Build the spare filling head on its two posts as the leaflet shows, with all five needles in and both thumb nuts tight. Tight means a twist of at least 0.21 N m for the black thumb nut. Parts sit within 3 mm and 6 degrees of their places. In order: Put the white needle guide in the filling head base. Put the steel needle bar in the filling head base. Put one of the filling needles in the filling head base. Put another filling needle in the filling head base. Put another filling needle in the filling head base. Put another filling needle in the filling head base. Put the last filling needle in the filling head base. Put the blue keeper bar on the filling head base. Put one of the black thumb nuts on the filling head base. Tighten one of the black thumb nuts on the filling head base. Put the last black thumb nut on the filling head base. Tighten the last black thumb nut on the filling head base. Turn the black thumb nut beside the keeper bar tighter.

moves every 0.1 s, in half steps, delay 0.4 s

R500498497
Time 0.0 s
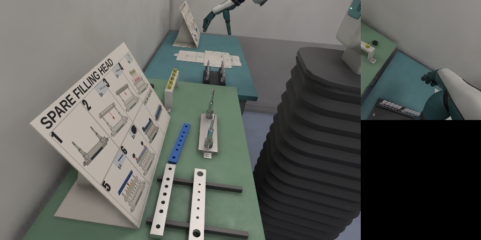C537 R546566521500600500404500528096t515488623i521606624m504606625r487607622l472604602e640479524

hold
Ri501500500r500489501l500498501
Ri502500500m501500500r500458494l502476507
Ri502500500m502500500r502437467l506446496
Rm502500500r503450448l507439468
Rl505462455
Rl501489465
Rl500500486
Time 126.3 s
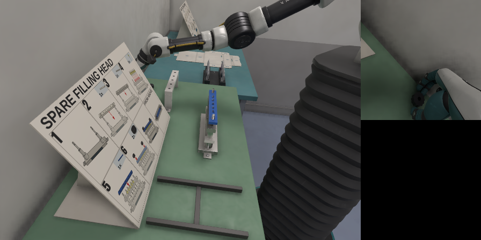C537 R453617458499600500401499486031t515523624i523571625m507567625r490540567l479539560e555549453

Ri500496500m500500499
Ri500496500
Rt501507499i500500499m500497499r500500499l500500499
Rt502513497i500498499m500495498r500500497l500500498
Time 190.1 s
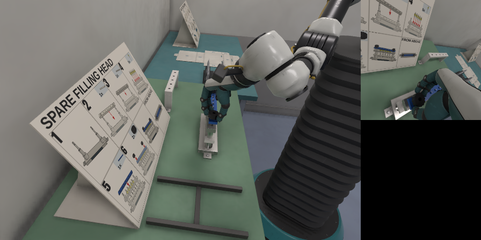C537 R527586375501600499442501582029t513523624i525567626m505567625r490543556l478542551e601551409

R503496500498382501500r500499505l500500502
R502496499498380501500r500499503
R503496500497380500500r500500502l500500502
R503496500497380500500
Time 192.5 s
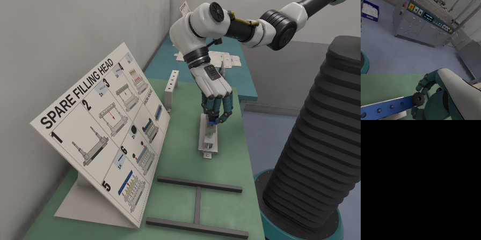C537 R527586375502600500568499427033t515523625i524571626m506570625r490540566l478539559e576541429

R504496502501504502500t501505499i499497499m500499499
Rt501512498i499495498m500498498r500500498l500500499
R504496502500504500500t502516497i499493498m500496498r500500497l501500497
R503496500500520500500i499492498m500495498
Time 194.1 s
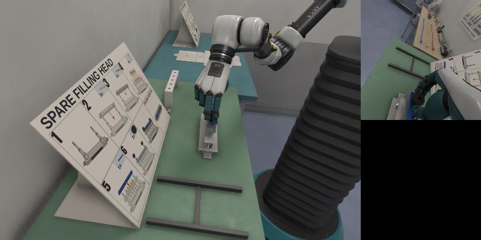C537 R527586376502600500443501418022t513527624i524565626m507564625r490541558l478541552e596568443

R505496496506622501500
R505496496506622501500
R503496497504618499500
R503496497504610499500
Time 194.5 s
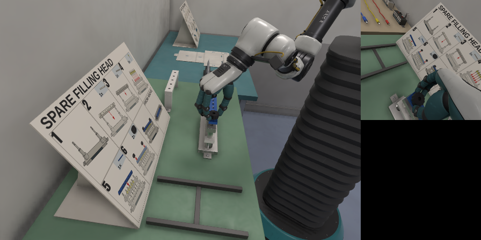C537 R527586376502600498401502485022t513527624i524565626m506564625r490542556l478542551e606568427

R503496497504594499500
R503496497503558500500
hold
hold
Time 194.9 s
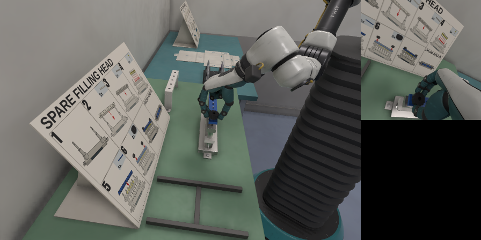C537 R527586376501600499421502561022t514527624i523565626m506564625r489542556l478542551e603555412

hold
Rt503510498i500494499m500496499
R502496496500498497500t501502500i500499500m500499500
R502496496500496497500t500498500i500502500m500502500
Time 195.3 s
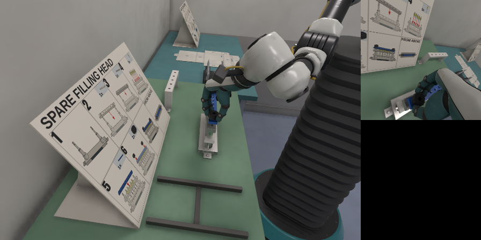C537 R527586376500600500446500584022t513527624i523565626m506564625r489542556l478542551e600549408

R503496497500488500500t500497500i499504500m500504500
R503496497500456500500t501495500i499507500m500505500r500500501l500500501
R504496499500422500500i500505500m500505500r500500503l500498504
R504496502500396500500t501499500i500502499m501502500r500499503l500499503
R505496503498386501500t501501500i501499499r500498506l501499504
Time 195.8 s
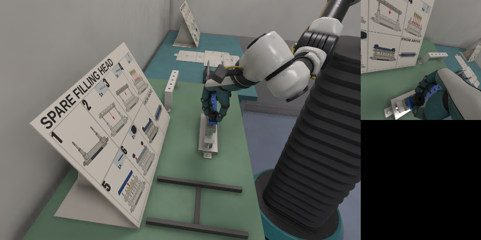C537 R527586375501600500445501584026t513525625i524566626m505566625r489542556l478542551e600549408

R504496502497382500500r500500504
R503496500497380500500r500500504l501498504
R502496499498380501500
R503496500498378501500r500500502l501499503
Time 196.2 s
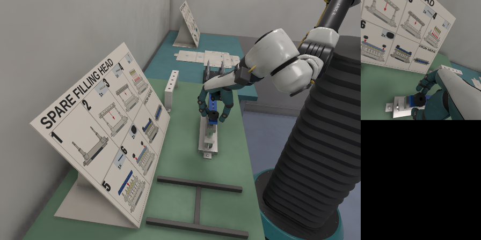C537 R527586375502600500410501543034t514522625i523571626m506571625r490542559l478541554e606563419

R503496500497380500500r500500502
R503494500497382500500l500500501
R503496500496380498500r500499501
R502494499496378498500
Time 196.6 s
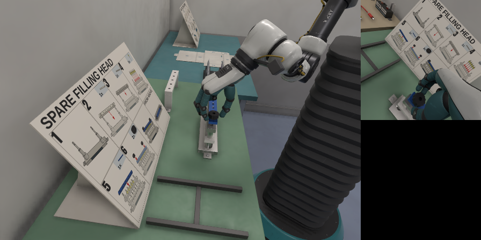C537 R527587375501600501407501463033t514523625i524571625m507571625r490541564l479539558e603570435

R500494500496382498500
R500494500496384498500
R503494500497394497500
R503492500499408498500
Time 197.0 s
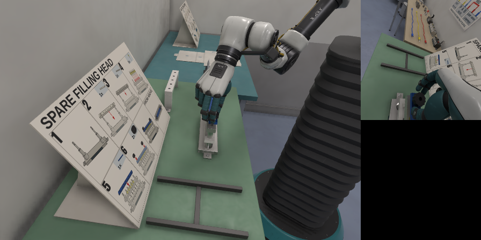C537 R527587375501600501464501407033t514523625i524571625m507571625r490541566l478539559e589564447

R503494500499418498500
R504494502497438500500
R506494501500468500500
R505494503501490502500
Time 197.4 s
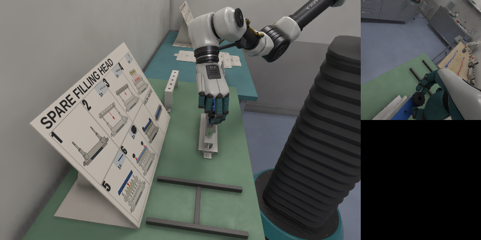C537 R527587375501600500538500407033t514523625i524571625m507571625r490540566l478539559e579550437

R504494502
hold
hold
hold
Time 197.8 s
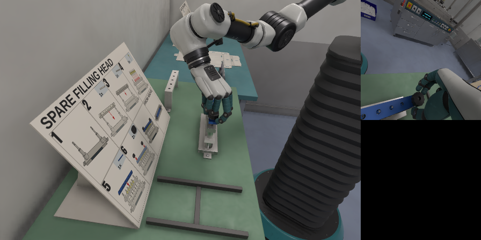C537 R527587375502600500568499427033t514523625i524571625m507571625r490540566l478539559e576541429

Rt501506500i500495500m500495500
R504496502500502500500
R504496502500504500500t500506500i500495500m500495500
Rt500500499i500495500m500495500
R503496500500502500500i499500500m500495500
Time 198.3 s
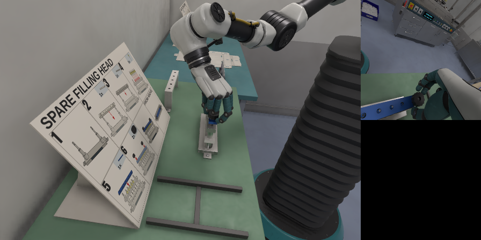C537 R527586375501600500568499427032t514523625i524570625m506570625r490540566l478539559e576542429

R503496500500504500500t501506498i499498499m500499499
Rt502513497i499496498m500498498r500500498l501501498
R504496502500508500500t502517497i499494499m499496498r500500497
R503496500500534500500t502515497i499494499m499495498l501501497
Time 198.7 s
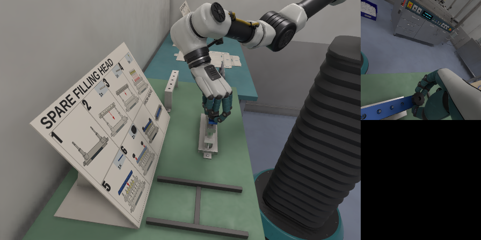C537 R527586375501600500567499425025t514525625i524565626m507565626r490540566l478539559e576542430

R504496499501564502500i499493498m500494498r500500497
R506496501501584502500i499492498r500500497l501500498
R506496501500598500500t502515496m500494498l500500498
R504496499500608500500r500500497l500500498
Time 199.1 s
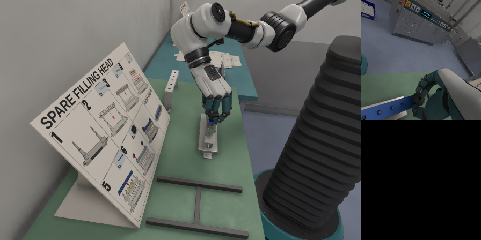C537 R527586375502600500563499422023t514528624i524566626m506565625r490540563l479540558e577545433

R504496499500614500500l500500498
R506496498501618502500r500501497l500501498
R503496497501618502500
R503496497501618502500
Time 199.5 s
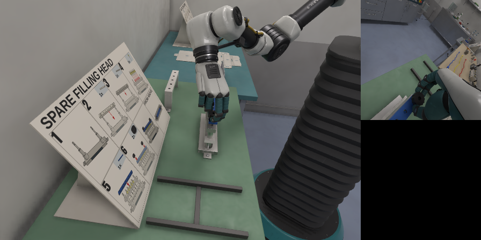C537 R527586375501600500508500400022t514528624i524566626m506565625r490540560l479540555e584560446

R503496497503620500500r500501499l500501498
R503498497503620500500
R503496497503620500500
R503496497506620501500r500501499
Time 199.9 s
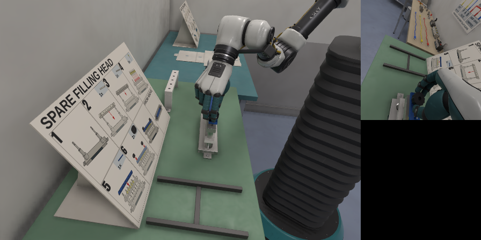C537 R527586376502600499434501425022t513528624i524565626m506565625r490541557l478541552e598569441

R503498497504622499500
R503496497504618499500
R503496497504612499500
R503496497504604499500
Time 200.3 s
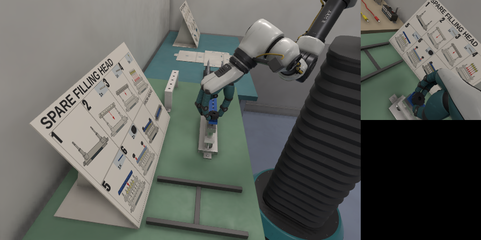C537 R527586376502600498400502497022t513528624i524565626m506565625r490542557l478542551e607567424

R503496497503574500500t505515496m500493497
R503496500503534500500
hold
hold
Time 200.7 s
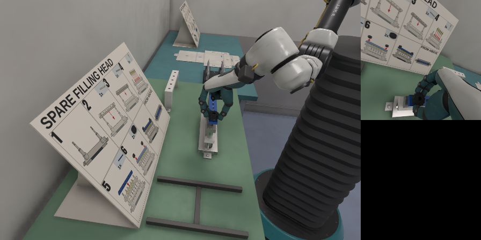C537 R527587375501600499428502569022t513528624i524565625m506565625r490543556l478542551e602553410

R502496499t504513497i499494498m500494498
Rt502506499i500497499m500498499
R503496497500496500500t500499500i500501500m500501500
R503496497500490500500t500497500i500503500m500503500
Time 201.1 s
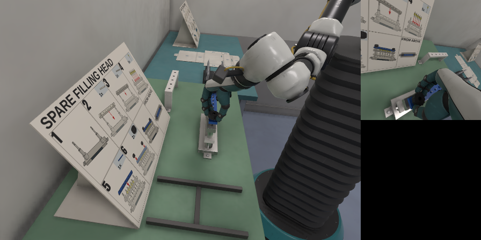C537 R527587375501600500446501584022t513528624i524565625m506565625r490543556l478542551e600549408

R503496497499456498500t500496500i500505500m500505500
R502496499499422498500t500496500
R504496502500396500500
R505496503498388501500t501499500r500499502l500499501
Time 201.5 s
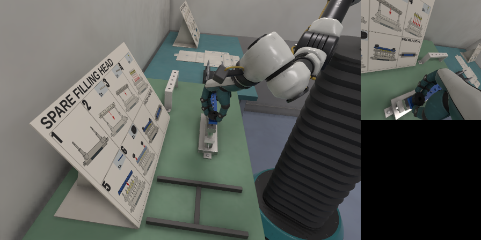C537 R527587375500600500444501583026t513526625i524567625m506567625r490543556l478542551e600549408

R504496502498382501500r500497503l501498505
R501496502498382501500r500498506l500499504
R502496499498380501500t501501500r500499504l501498504
R503496500497380500500r500500503l501499504
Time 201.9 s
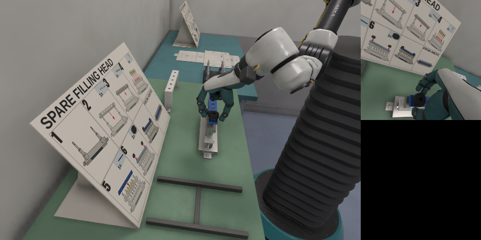C537 R527587375502600500406502533033t513522625i524571625m506570625r490542556l478541551e606563419

R503496500497378500500r500500502l501499504
R503496500497380500500r500500502
R503496500497382500500r500500502
R503494500496380498500r500500502
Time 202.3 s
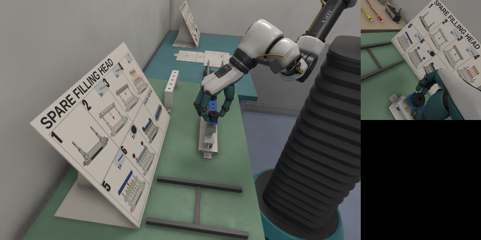C537 R527587375501600501411501454033t514523625i524571625m506570625r490540562l479539556e603570435

R503494500497382497500r500500502
R502494499497384497500
R502494499497394497500
R503494500496408498500
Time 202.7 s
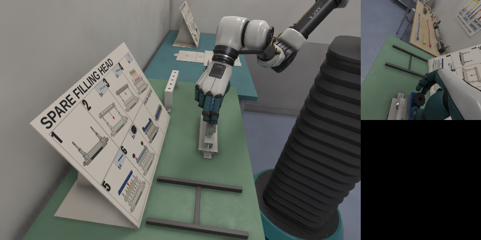C537 R527587375500600501474501403033t514523625i524571625m506570625r490540565l479539559e589564447

R503494500497418500500
R504494502498438501500
R504492502500468500500
hold
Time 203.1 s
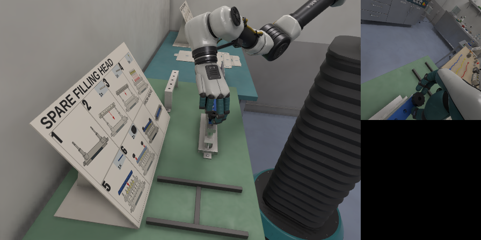C537 R527587375501600500545499410033t514523625i524571625m506570625r490540566l479539559e579550437

hold
R504496502500500500500
hold
hold
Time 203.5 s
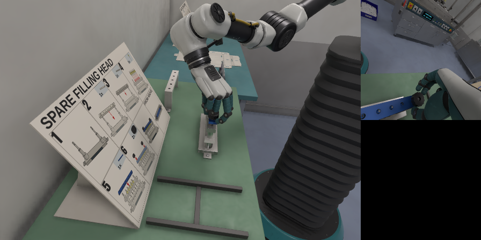C537 R527586375501600500568499426033t514523625i524571625m506570625r490540566l479539559e576542429

hold
hold
R504496502
R505496503
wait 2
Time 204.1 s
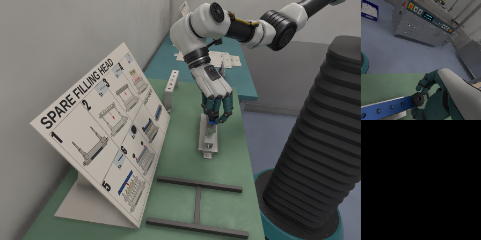C537 R527586375502600500568499427033t514523625i524571625m506570625r490540566l479539559e576541429

hold
Rt500506500i499495500m500495500
R503494500500502500500
R503496500500504500500t500505500i500495500m500495500
Rt501500500i500495500m500495500
R504496499500502500500t501504499i500499500m500499500
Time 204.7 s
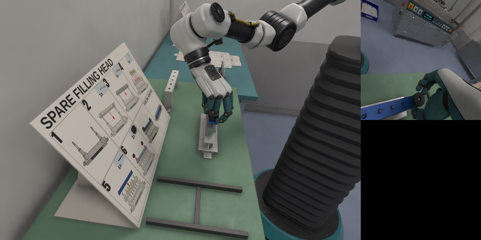C537 R527587375502600500568499426032t515523625i524571625m506570625r490540566l479539559e576542430

R503496500501504502500t501510498i499497499m500497499r500501499l500501499
Rt501516496i499495498m500496498r500500497l500500497
R504496502500508500500t501517495i499494498m500494497l501500497
R503496500500534500500i499492498m499493497r500500497l501500497
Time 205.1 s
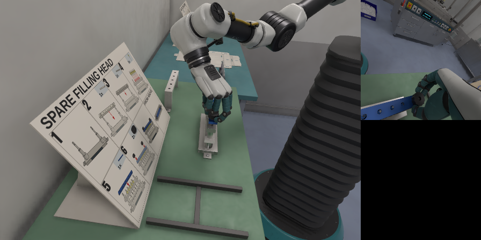C537 R527586375502600500566499425025t515525625i524565626m506565626r490540566l479539559e576542430

R503496500500564500500r500500497l501501498
R506496501501584502500t502515496l500500498
R504496499501598502500r500500497l500500498
R504496499500608500500
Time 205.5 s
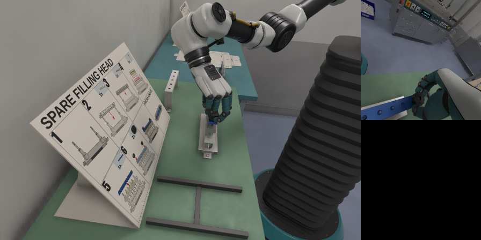C537 R527586375502600500563499422022t515528624i524566625m507565625r491540563l479539556e577546433

R504496499500614500500r500501497l500501498
R504496499500618500500
R503496497502620499500
R503496497503620500500r499501499l500501499
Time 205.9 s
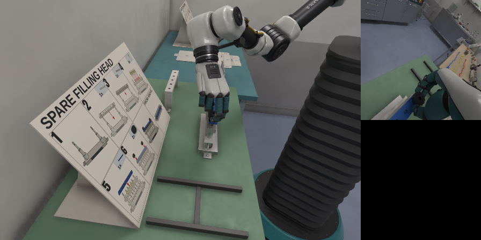C537 R527587376501600501508501400022t514528624i524565625m506565625r491540560l479539554e584560446

R502496499503618500500
R502496499503618500500
R503496500504620499500t503516496r500501499l500501499
R502496499504620499500
